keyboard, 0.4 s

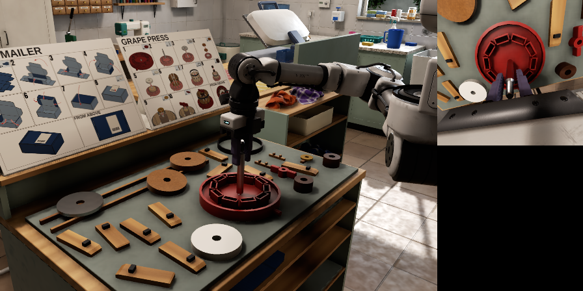R 63 399 905, 0 100 0, 71 0 70, 27. Base. Camera 1412, 1 37 93, 100 -2 0

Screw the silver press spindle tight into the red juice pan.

> w1 q25 x27
